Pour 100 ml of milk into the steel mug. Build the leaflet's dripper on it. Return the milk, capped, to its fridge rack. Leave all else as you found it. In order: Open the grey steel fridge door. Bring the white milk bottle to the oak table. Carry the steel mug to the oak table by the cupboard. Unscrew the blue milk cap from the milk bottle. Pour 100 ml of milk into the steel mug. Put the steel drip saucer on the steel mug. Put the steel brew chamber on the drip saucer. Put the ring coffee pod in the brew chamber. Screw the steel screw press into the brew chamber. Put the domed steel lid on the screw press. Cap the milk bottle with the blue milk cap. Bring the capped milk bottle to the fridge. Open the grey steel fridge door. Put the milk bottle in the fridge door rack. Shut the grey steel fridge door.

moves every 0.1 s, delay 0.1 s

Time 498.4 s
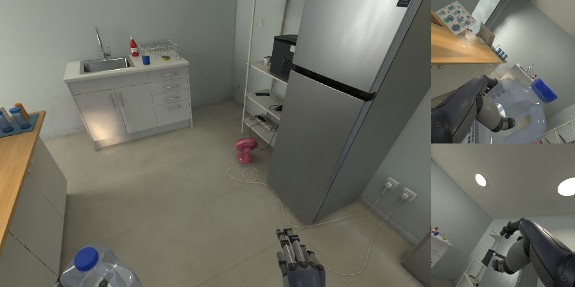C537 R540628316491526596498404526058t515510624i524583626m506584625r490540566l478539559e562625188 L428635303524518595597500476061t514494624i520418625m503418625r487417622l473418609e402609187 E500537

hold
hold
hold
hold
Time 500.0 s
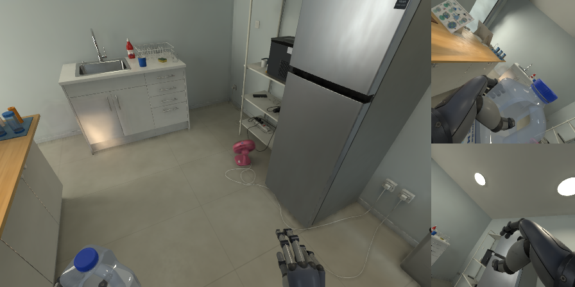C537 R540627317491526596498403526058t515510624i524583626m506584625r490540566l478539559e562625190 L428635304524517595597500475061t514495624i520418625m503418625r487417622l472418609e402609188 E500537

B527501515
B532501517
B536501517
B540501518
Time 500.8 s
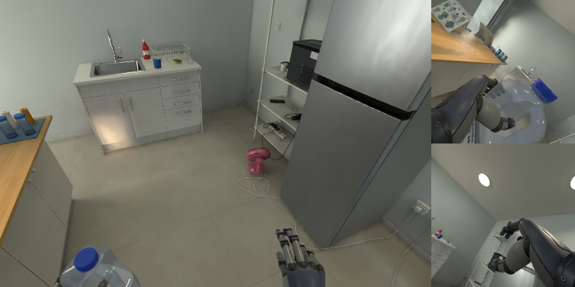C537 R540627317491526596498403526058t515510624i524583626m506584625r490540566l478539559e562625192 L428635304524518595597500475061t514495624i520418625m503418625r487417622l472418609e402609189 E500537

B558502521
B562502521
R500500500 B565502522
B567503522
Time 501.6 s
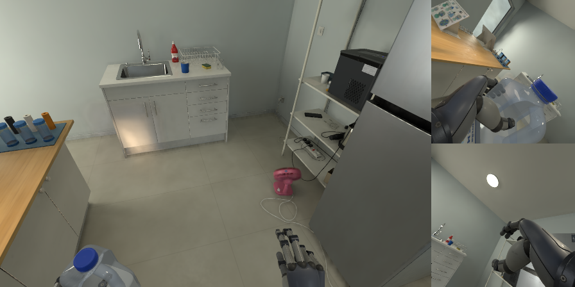C537 R540628317491526596498403526058t515510624i524583626m506584625r490540566l478539559e562625193 L428635304524518595597500475061t514494624i520418625m503418625r487417622l472418609e402609189 E500537

B575503524
B576502524
B576502523
B576502524
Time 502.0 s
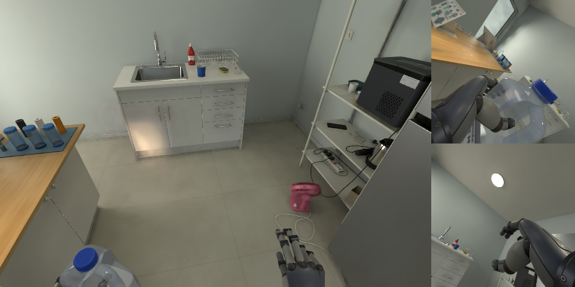C537 R540628317491526596498403526058t515510624i524583626m506584625r490540566l478539559e562625193 L428635303524518595597500475061t514495624i520418625m503418625r487417622l472418609e402609189 E500537

B576502525
B575502524
B575502525
B574502524
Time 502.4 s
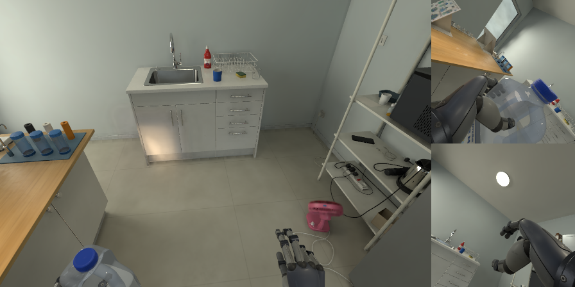C537 R540628317491526596498403526058t515510624i524583626m506584625r490540566l478539559e562625193 L428635303524518595597500475061t514494624i520418625m503418625r487417622l472418609e402609189 E500537

B572502523
B570502523
B569502522
B567502521
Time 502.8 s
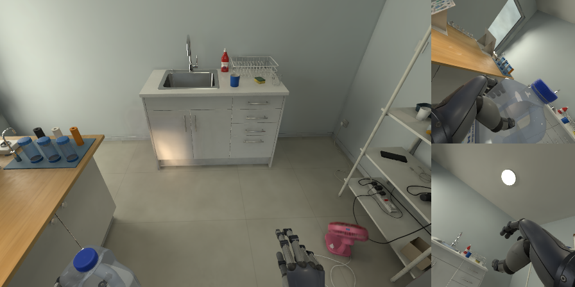C537 R540628317491526596498403526058t515510624i524583626m506584625r490540566l478539559e562625192 L428635303524518595597500475061t514494624i520418625m503418625r487417622l472418609e402609189 E500537

B564502520
B561502520
B558502518
R501499498 B554501516
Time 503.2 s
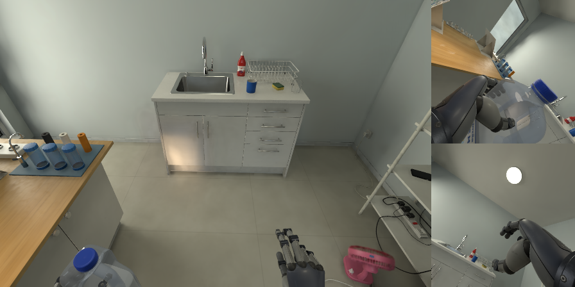C537 R540628317491526596498403526058t515510624i524583626m506584625r490540566l478539559e562625191 L428635303524518595597500475061t514494624i520418625m503418625r487417622l472418609e402609188 E500537

B551501514
L501497498 B548501514
B544501513
Lt509451488l500504501 B539501511
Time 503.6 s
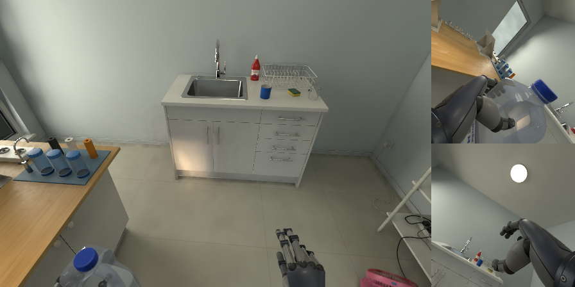C537 R540628317491526596498403526058t515510624i524583626m506584625r490540566l478539559e562625191 L428635303524518595597500475061t514494624i520418625m503418625r487417622l472418609e402609188 E500537

B535501510
B531500508
B527500505
L501498498l500502500 B522500505
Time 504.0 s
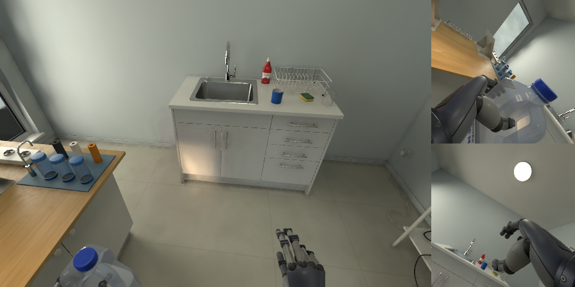C537 R540628317491526596498403526058t515510624i524583626m506584625r490540566l478539559e562625189 L428635303524518595597500475061t515495624i520418625m503418625r487417622l472418609e402609187 E500537

B517500505
B513500504
B508500503
hold
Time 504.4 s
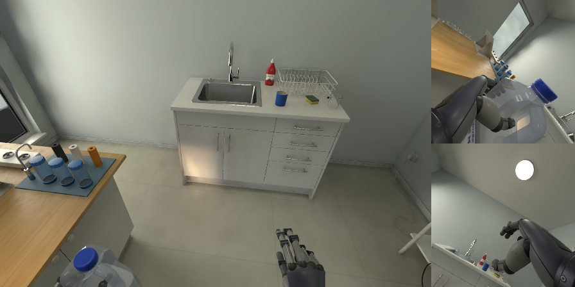C537 R540628317491526596498403526058t515510624i524583626m506584625r490540566l478539559e562625188 L428635303524518595597500475061t514494624i520418625m503418625r487417622l472418609e402609186 E500537

Lr500507500l501503500 B501500499
B503500495
B505500489
B507500482
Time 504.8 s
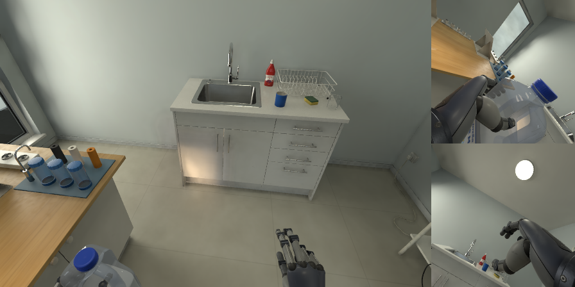C537 R540627317491526596498403526058t515510624i524583626m506584625r490540566l478539559e562625189 L428635304524517595597500475061t514495624i520418625m503418625r487417622l473418609e402609188 E500537

Ll500504501 B509500476
B511500471
B513500466
Ll500502500 B515500461
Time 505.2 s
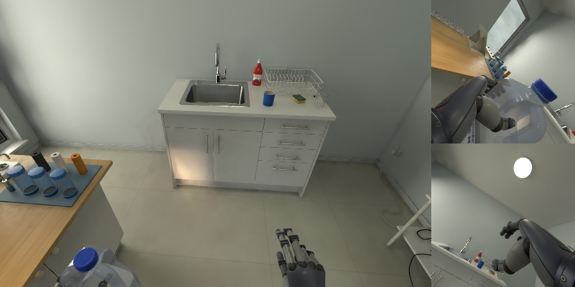C537 R540627317491526596498403526058t515510624i524583626m506584625r490540566l478539559e562625188 L428635304524518595597500475061t515495624i520418625m503418625r486417622l472418609e402609188 E500537

R502500499 L501498500 B518499455
B519499450
L502498501 B521499446
B522499443
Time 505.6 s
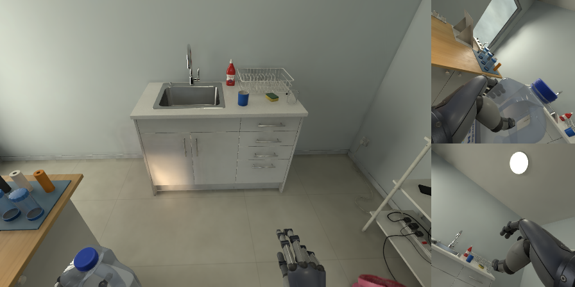C537 R541628317491526596498403526058t515510624i524583626m506584625r490540566l478539559e562625188 L428635304524518595597500475061t514494624i520418625m503418625r486417622l472418609e402609190 E500537

B524499437
B526498433
B527498429
B528498427
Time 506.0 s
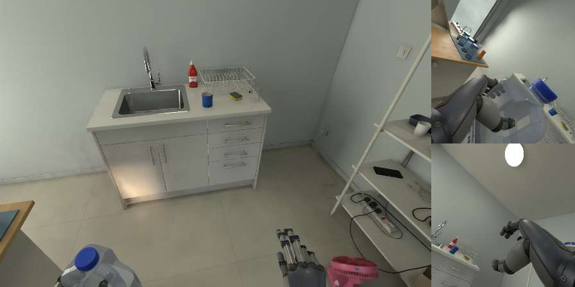C537 R541627317491526596498403526058t515510624i524583626m506584625r490540566l478539559e562625188 L428635304524518595597500475061t514494624i520418625m503418625r486417622l472418609e402609191 E500537

Lt508451488l500504500 B530498424
B531497420
B532497418
B532497418
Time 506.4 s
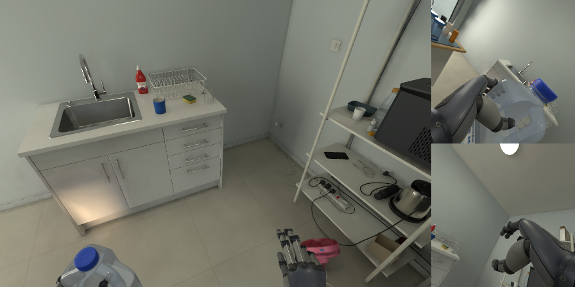C537 R541627317491526596498403526058t515510624i524583626m506584625r490540566l478539559e562625188 L428635304524518595597500475061t514495624i520418625m503418625r486417622l472418609e402609191 E500537

B533497417
B534497414
L502497499 B535497414
Lr501507499l501505501 B535496413
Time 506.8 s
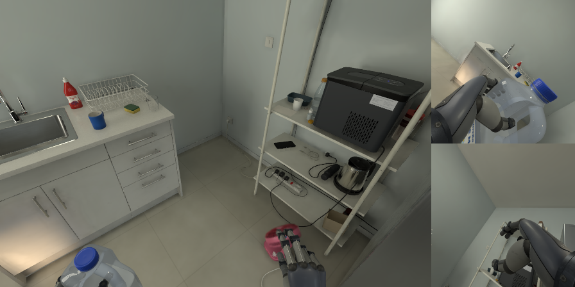C537 R541627317491526596498403526058t515510624i524583626m506584625r490540566l478539559e562625188 L428635304524518595597500475061t514495624i520418625m503418625r486417622l472418609e402609192 E500537

B535496413
R502500499 B535496414
Lt507451488l500503500 B535496416
B534496415
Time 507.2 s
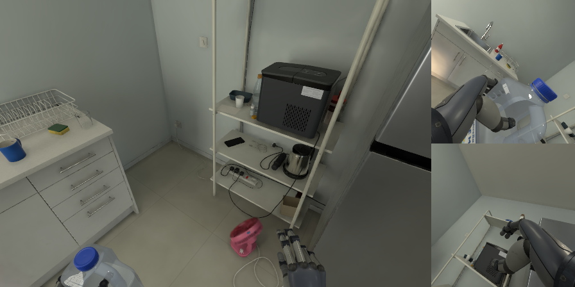C537 R541628316491526596498403526058t515510624i524583626m506584625r490540566l478539559e562625188 L429635304524518595597500475061t515495624i520418625m503418625r487417622l472419609e402609192 E500537

B534496416
B534497417
B534497419
B533497419
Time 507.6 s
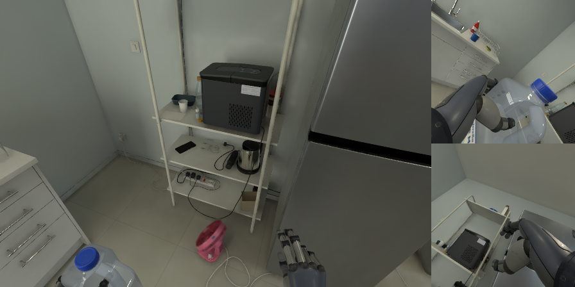C537 R541628316491526596498403526058t515510624i524583626m506584625r490540566l478539559e562625188 L429635304524518595597500475061t514495624i520418625m503418625r487417622l472418609e402609192 E500537

B532497420
B531497423
B530497426
B528497429
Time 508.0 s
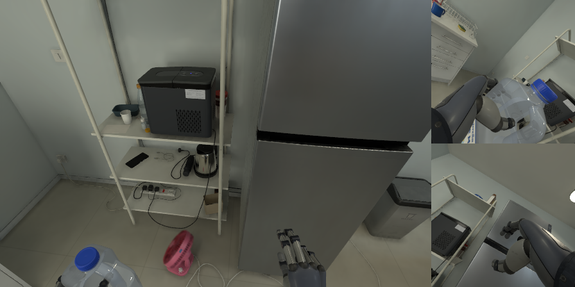C537 R541628316491526596498403526058t515510624i524583626m506584625r490540566l478539559e562625188 L429635304524518595597500475061t514495624i520418625m503418625r487417622l472418609e402609191 E500537

B527497432
B526497436
B525497441
B523498445
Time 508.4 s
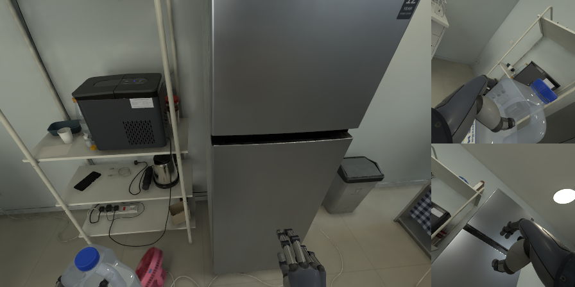C537 R541628316491526596498403526058t515510624i524583626m506584625r490540566l478539559e562625188 L429635304524518595597500475061t514495624i520418625m503418625r487417622l472418609e402609190 E500537

L500498498 B521498449
B520498453
B518498456
B516498462
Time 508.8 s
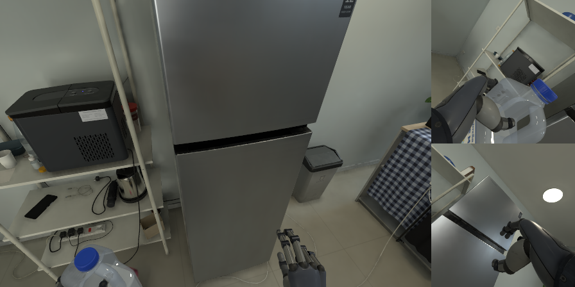C537 R541628317491526596498403526058t515510624i524583626m506584625r490540566l478539559e562625188 L428635304524518595597500476061t514495624i520418625m503418625r487417622l472418609e402609189 E500537

R500500499 B514498466
R500499499 B513498471
B511499475
B508499480
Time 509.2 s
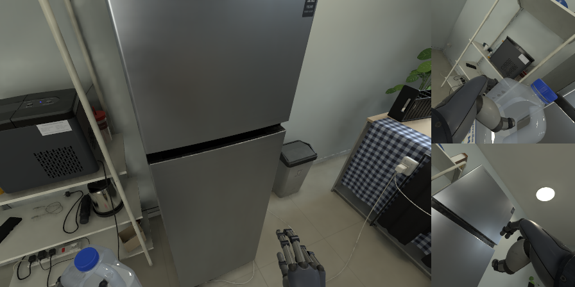C537 R540627317491526596498403526058t515510624i524583626m506584625r490540566l478539559e562625188 L428635304524518595597500476061t514495624i520418625m503418625r487417622l472418609e402609188 E500537

L500497498 B506499484
R500500498 L500497497 B504499488
B502499493
hold
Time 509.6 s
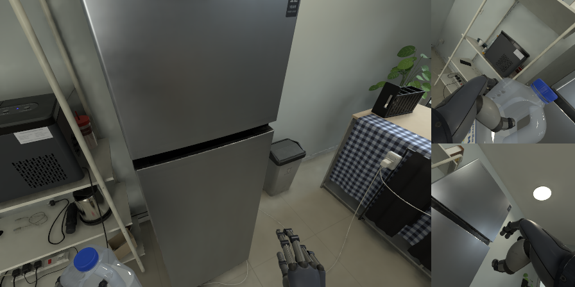C537 R540628317491526596498403526058t515510624i524583626m506584625r490540566l478539559e562625188 L428635304524518595597500476061t514495624i520418625m503418625r487417622l472418609e402609186 E500537

hold
B500500500
R501502499 L501500499
R501506500e500506500 L501503499e500505500
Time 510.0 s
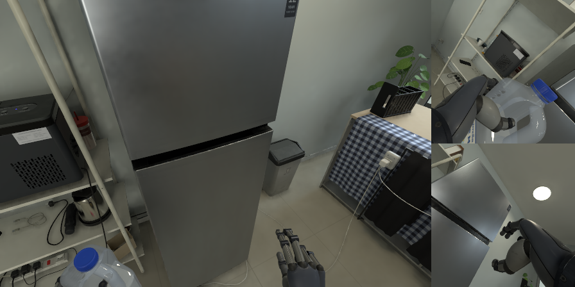C537 R540628317491526596498403526058t515510624i524583626m506584625r490540566l478539559e562625188 L428635304524518595597500475061t514495624i520418625m503418625r487417622l472418609e402609187 E500537

R501510500e500511500 L501508499e499510499
R501513499e500515500 L500512499e499514499
R500517499e500518499 L500515499e499517500
R500521499e500521500 L500519499e500520500
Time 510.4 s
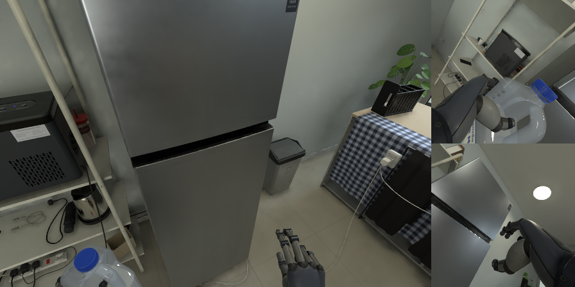C537 R540628317491526596498403526058t515510624i524583626m506584625r490540566l478539559e562626188 L428635304524518595597500475061t514495624i520418625m503418625r487417622l472418609e402610186 E500537

R501525499e500522501 L501523499e500522500
R501527499e500522501 L501525499e501522500
R501524500e500522501 L501522499e500521500
R500520500e500521500 L501518499e499520500
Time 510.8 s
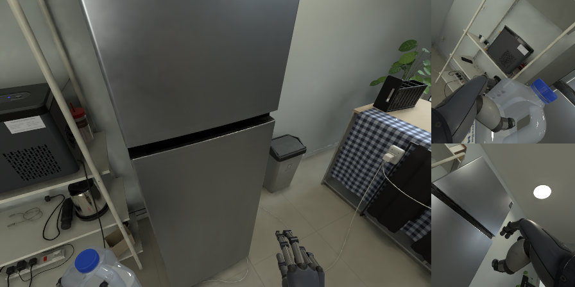C537 R540630317491526596498403526058t515510624i524583626m506584625r490540566l478539559e562626189 L428637304524518595597500475061t514495624i520418625m503418625r487417622l472418609e403611187 E500537

R500519499e500521500 L500517499e499520500
R501521499e500521499 L500519499e500520499
R501522499e500521500 L500520499e500520500
R501520499e500520500 L501519499e499520500
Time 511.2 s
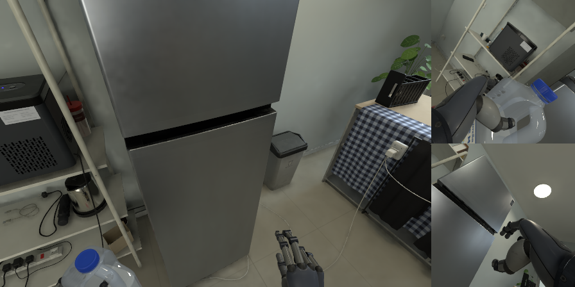C537 R540629317491526596498403526058t515510624i524583626m506584625r490540566l478539559e562626189 L428637304524518595597500475061t514495624i520418625m503418625r487417622l472418609e403611187 E500537

R500521499e500521500 L501519499e499520500
R501520499e500521500 L501518499e499520499
R501521499e500521500 L500519499e500520499
R501520499e500521500 L500518499e500520499
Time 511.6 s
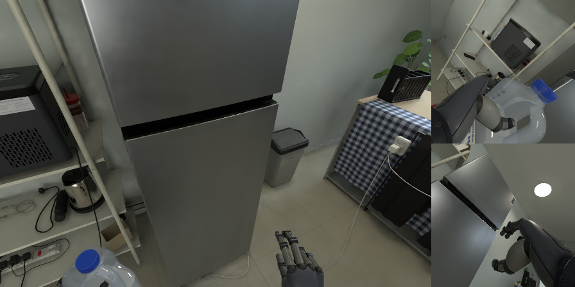C537 R540629317491526596498403526058t515510624i524583626m506584625r490540566l478539559e562626189 L428637304524518595597500475061t514495624i520418625m503418625r487417622l472418609e403611187 E500537

R500522500e500522500 L501519499e499520500
R500520500e500521500 L501518499e499520500
R501521500e500521500 L501519499e500520500
R501520499e500520500 L500518499r500507499l501505501e500520499
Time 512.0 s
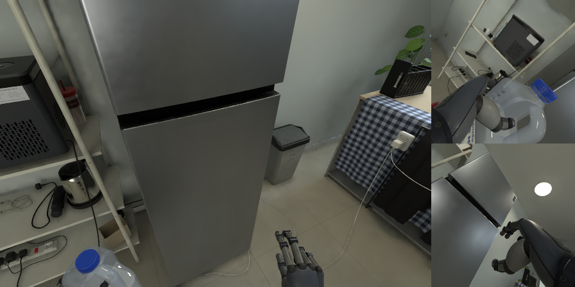C537 R540629317491526596498403526058t515510624i524583626m506584625r490540566l478539559e562626189 L428637304524518595597500476061t514495624i520418625m503418625r487417622l472418609e403611187 E500537

R501520499e500521500 L500518499e499520499
R500520499e500521500 L500518499e499520500
R500521499e500521500 L501519499i500526494l501503500e499520500
R500520499e500521500 L501518499e499520500
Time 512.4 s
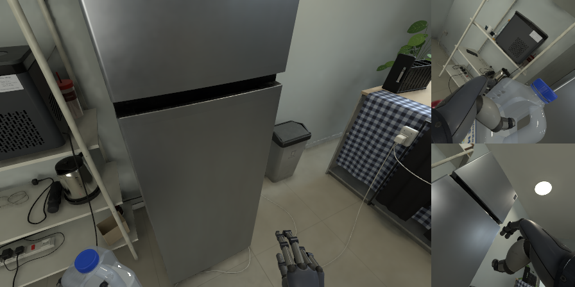C537 R540629317491526596498403526058t515510624i524583626m506584625r490540566l478539559e562626189 L428637304524518595597500476061t514495624i520418625m503418625r486417622l472418609e402611187 E500537

R501522500e500521500 L501520499e500521500
R501521500e500521500 L500520499e500520500
R501520499e500521500 L500518499e499520499
R500521499e500521500 L500518499e499520499
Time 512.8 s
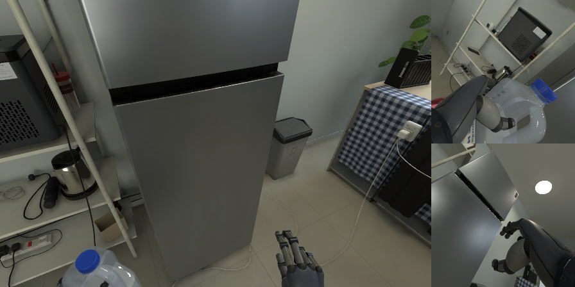C537 R540629317491526596498403526058t515510624i524583626m506584625r490540566l478539559e562626189 L428637304524518595597500476061t514495624i520419625m503418625r486417622l473418609e402611187 E500537

R500521499e500521500 L501518499e500520500
R501518500e500520500 L501517499e499519500
R501514500e500520499 L500512499e498518499
R500510499e500515499 L500508499e498513499
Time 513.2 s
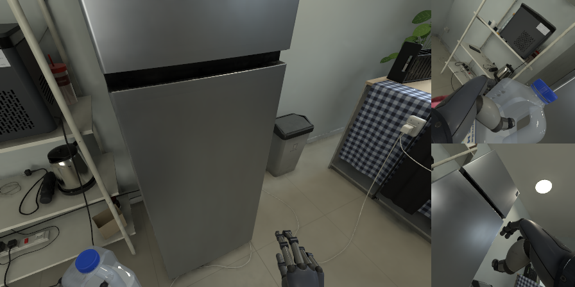C537 R540629317491526596498403526058t515510624i524583626m506584625r490540566l478539559e562626188 L428636304524518595597500476061t514495624i520419625m503418625r486417622l473418609e402610186 E500537

R500505499e500507499 L500503499l500504501
hold
hold
Ll500502500
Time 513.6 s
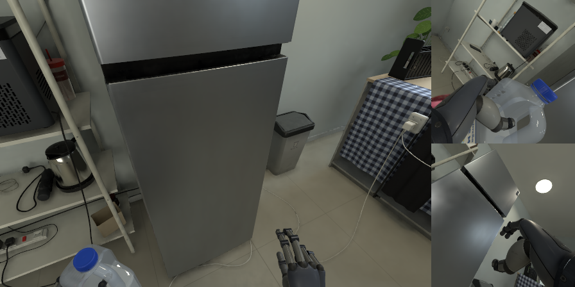C537 R540627317491526596498403526058t515510624i524583626m506584625r490540566l478539559e562625188 L428635303524518595597500475061t514495624i520419625m503418625r486417622l472418610e402609186 E500537

hold
hold
Rt504502501i500503500
Rt526514500i501515498m500509501r500500502l500500501 Ll500504501
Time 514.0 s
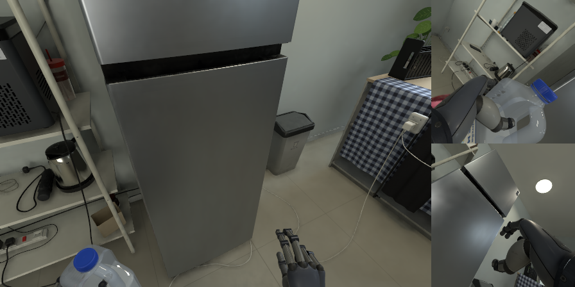C537 R540628317491526596498403526058t515510624i524583626m506584625r490540566l478539559e562625188 L428635303524518595597500475061t514495624i520418625m503418625r486417622l472418609e402609186 E500537

Rt549538489i502539489m500532500r499506531l500499513
Rt550559471i502548479m499552490r495545554l494518539
Rt523569457i502540475m498551481r493590536l483560538 Ll500502500
Rt491559459i501520484r492592501l478580510
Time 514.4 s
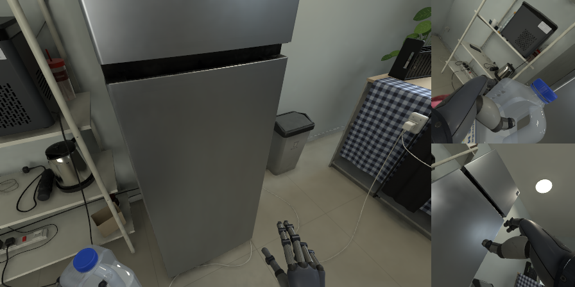C537 R540628317491526596498403526056t572557606i526629611m506628621r486564615l477547590e562625188 L428635303524518595597500475061t514495624i520418625m503418625r486417622l472418610e402609186 E500537

Rt482534476i500509492m499511491r499555481l487557490
Rt491512490i500501498m500506494l496524485
Rt498501500i499486510m500496502r501504495l501507493
Rt503498501i498461514m500473512r501486508l502496502
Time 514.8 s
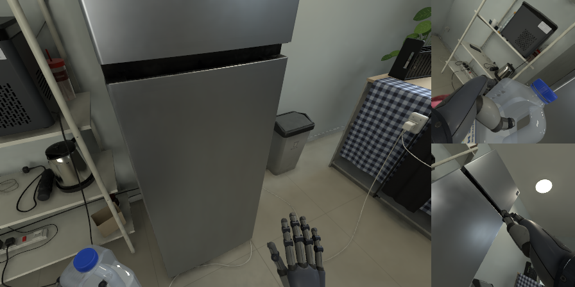C537 R540628317491526596498403526028t559602574i526641600m504649606r483640603l459618590e562625188 L428635304524518595597500475061t514495624i520418625m503418625r486417622l472418609e402609186 E500537

Rt504495504i497453507m500448510r503460512l505476510
Rt505495504i498460497m500448498r503449505l507460507
Rt504496502i499477492m500467492r503459495l506463497
Rl504476493
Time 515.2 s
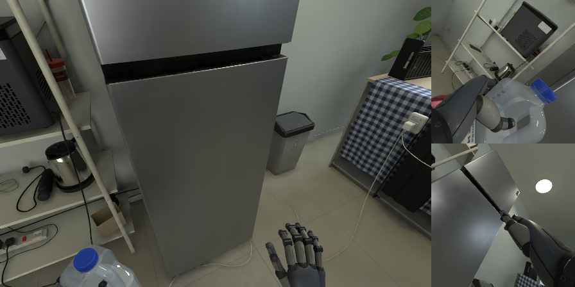C537 R540628317491526596498403526000t564597579i523587608m504592614r486592612l466585598e562625188 L428635303524518595597500475061t514495624i520418625m503418625r486417622l472418609e402609186 E500537

Rt500499501m500496498r500492496
Ri500499500r500497498l501496499
Rt510494496l501495503
Rt508496493l502495503
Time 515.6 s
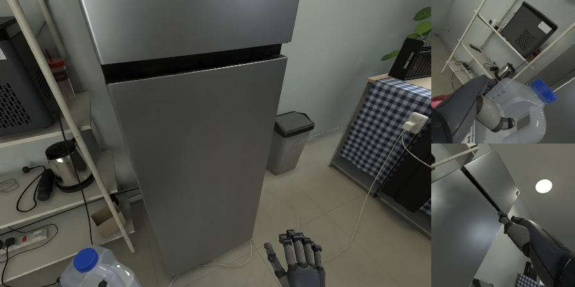C537 R540628317491526596498403526000t565596579i523581605m505584611r487579606l469569592e562625188 L428635303524518595597500475061t514495624i520418625m503418625r486417622l472418609e402609186 E500537

Rt514493492l502495503
Rt534474488l502495503
Rt533473489l501496503
Rt529469487l501498503
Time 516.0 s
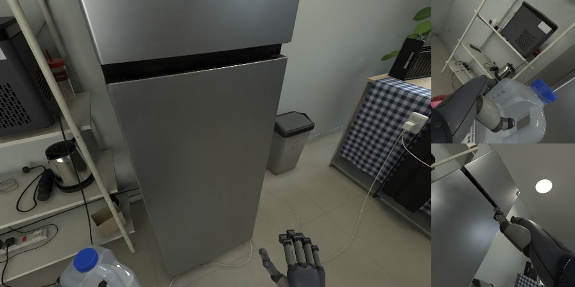C537 R540628317491526596498403526000t593579568i523581605m505584611r487579606l471563596e562625188 L428635303524518595597500475061t514495624i520418625m503418625r486417622l472418609e402609186 E500537

Rt520465484l500501503
Rt515466484l500503503
Rt509470486l500503503
Rt505474487l500504503
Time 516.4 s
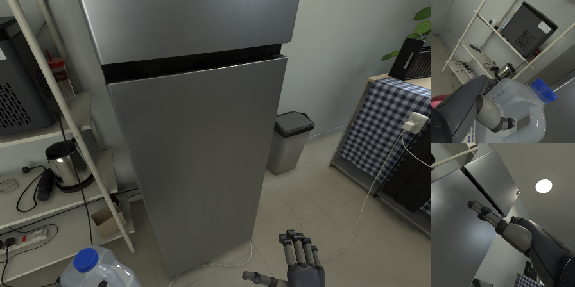C537 R540628317491526596498403526030t620537550i523581605m505584611r487579606l471564601e562625188 L428635304524518595597500475061t514495624i520418625m503418625r486417622l472418609e402609186 E500537

Rt502474487l499504502
Rt500475487l499504502
Rl499504502
Rt499492496l500503502e505500501
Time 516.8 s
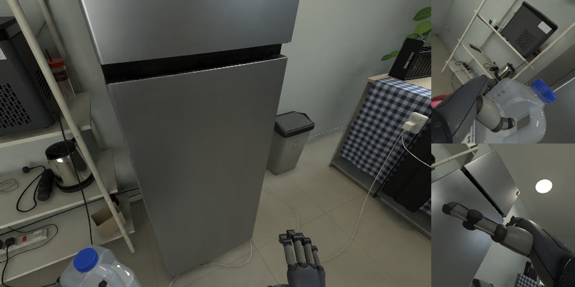C537 R540628317491526596498403526060t623507535i523581605m505584611r487579606l471569604e562625188 L428635304524518595597500475061t514495624i520418625m503418625r486417622l472418609e402609186 E500537

Rl500503502e515501503
Rl500504502e522501505
Rt499496498l500504501e525500506
Rl500505501e527499508
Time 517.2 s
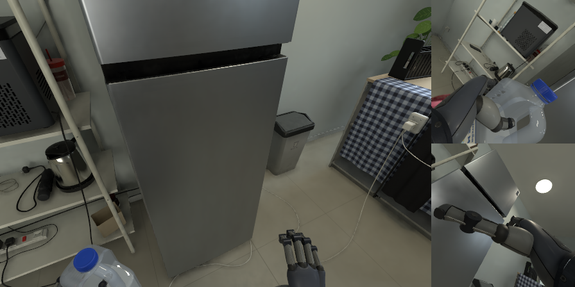C537 R540627317491526596498403526064t623504533i523581605m505584611r487579606l471574607e570625190 L428635303524518595597500475061t514495624i520418625m503418625r486417622l472418609e402609186 E500537

Rl499505501e528499510
Re528499511
Rl499504501e529499513
Rl500504501e530498515
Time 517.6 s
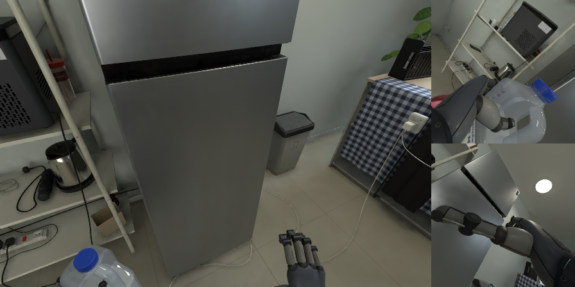C537 R540628317491526596498403526067t622501531i523581605m505584611r487579606l470580608e582625195 L428635303524518595597500475061t514495624i520418625m503418625r486417622l472418609e402609186 E500537

Rl500504500e530497518
Rl500505500e531496520
Rl499505500e531495523 Lr501507499l501503500
Rl499505500e530494526
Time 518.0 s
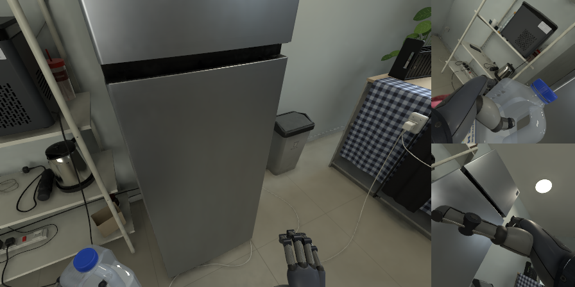C537 R540628317491526596498403526067t622501531i523581605m505584611r487579606l470587608e596623204 L428635304524518595597500475061t514495624i520418625m503418625r486417622l472418609e402609186 E500537

Rl499505499e529493528
Rl499506498e527493529
Rl499506498e525492531
Re523491532
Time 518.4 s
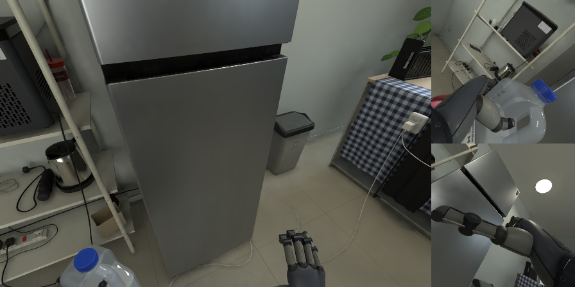C537 R540628317491526596498403526067t622501531i523581605m505584611r487579606l468594607e607620216 L428635303524518595597500475061t514495624i520419625m503418625r487417622l473418609e402609186 E500537

Rl500502499e520491533
Rl500502499e517491533 Lt509451488l500504501
Re515491532
Rl500501500e512490532
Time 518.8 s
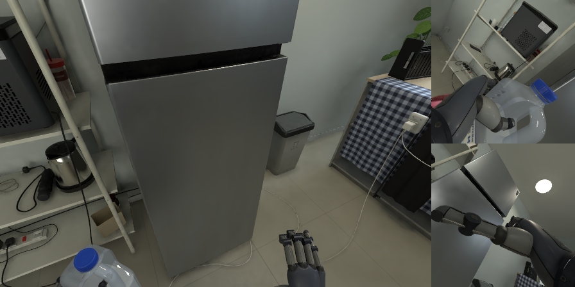C537 R540628317491526596498403526067t622501531i523581605m505584611r487579606l468597605e615616230 L428635303524518595597500475061t514495624i520418625m503418625r487417622l472418609e402609186 E500537

Re510490532 Ll500502500
Rl500501500e508490531
Rl500502499e506491530
Re505490530
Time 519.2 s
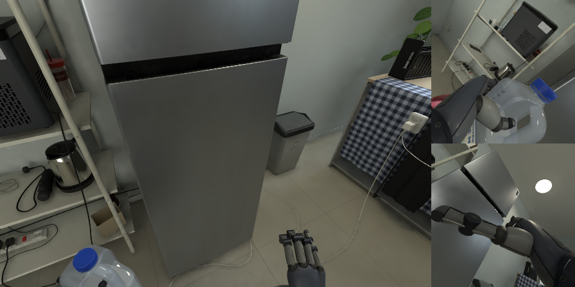C537 R540628317491526596498403526067t622501531i523581605m505584611r487579606l468599605e618612243 L428635303524518595597500475061t515495624i520418625m503418625r487417621l472418609e402609186 E500537

Re503490530
R494494504501501500500e496497528
R480482513502505500500e483511524
R469472520502508500500e471523522
